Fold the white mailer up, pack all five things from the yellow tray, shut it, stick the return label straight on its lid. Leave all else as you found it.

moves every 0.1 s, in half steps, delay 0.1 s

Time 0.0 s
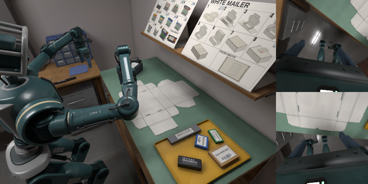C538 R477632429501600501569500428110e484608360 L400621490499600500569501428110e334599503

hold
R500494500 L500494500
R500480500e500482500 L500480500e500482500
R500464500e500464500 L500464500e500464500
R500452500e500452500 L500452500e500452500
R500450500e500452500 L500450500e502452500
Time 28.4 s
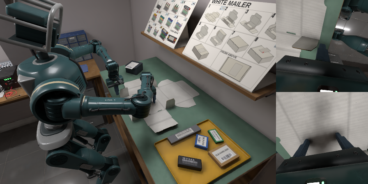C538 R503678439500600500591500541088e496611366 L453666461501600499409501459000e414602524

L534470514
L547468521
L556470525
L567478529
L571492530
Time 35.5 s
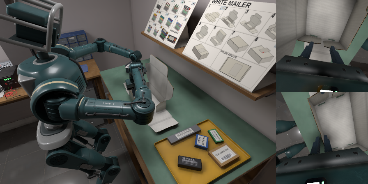C538 R487652433491597520597504525013e498604347 L490660478501600500409501459056e426598516

R544500432499536512500
R544502432497536512500
R544502432498538510500
R544500434500538510500
R544502434500536510500
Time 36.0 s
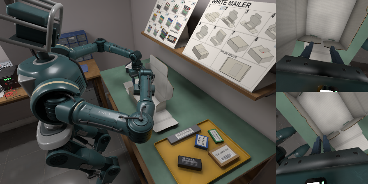C538 R499652416489597523599513492009e495605329 L490660478501600500409501459056e426598516

R545502434499536512503
R545500434497538512503e478486444
R544500434497538512488
R544502434500536510500
R545506436500536510500
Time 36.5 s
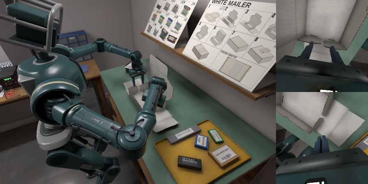C538 R510652398487596527589523460000e489603314 L490660478501600500409501459056e426598516

R543512444499536512500
R542520452501536515500
R542528460501536515500
R542534466501536515500
R539540472503534515500
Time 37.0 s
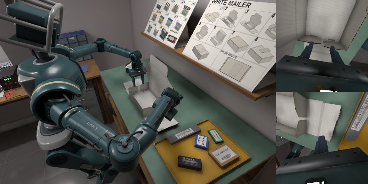C538 R521658386485594531568533434000e485604308 L490660478501600500409501459056e426598516

R539542474505534515500
R539542474502534517500
R538544478502534517500
R526558492505526513500
R510570508508518510500
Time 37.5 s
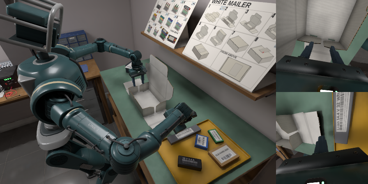C538 R530672381481589541539545419000e485609310 L490660478501600500409501459056e426598516

R492546537509508506500e505520515
R480510553509502504500e507506514
R482470545
R484450535
R486432536
